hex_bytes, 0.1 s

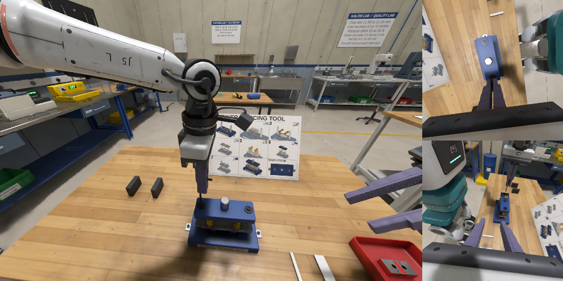R 284 243 157, -76 64 6, 9 0 100, 45. L -22 291 255, -1 100 0, -16 0 -99, 5. Base. Camera 500, 0 51 86, 100 0 0

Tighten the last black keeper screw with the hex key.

800800800800800800A6F7FF80080C7FE8017F1FFF800800800
